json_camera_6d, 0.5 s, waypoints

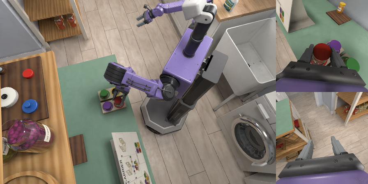R 3 -590 1454, -80 24 55, -2 -93 37, 60. L -141 61 1209, -37 89 27, -90 -41 13, 56. Base. Camera 2039, 3 -37 -93
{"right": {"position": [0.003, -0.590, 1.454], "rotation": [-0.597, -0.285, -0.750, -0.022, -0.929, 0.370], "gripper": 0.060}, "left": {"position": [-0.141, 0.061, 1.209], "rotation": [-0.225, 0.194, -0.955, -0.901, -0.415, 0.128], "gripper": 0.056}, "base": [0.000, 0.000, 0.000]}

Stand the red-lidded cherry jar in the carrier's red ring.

{"right": {"position": [0.004, -0.590, 1.454], "rotation": [-0.596, -0.286, -0.750, -0.022, -0.928, 0.371], "gripper": 0.060}, "left": {"position": [-0.140, 0.066, 1.225], "rotation": [-0.226, 0.194, -0.955, -0.901, -0.415, 0.129], "gripper": 0.047}, "base": [0.000, 0.000, 0.000]}
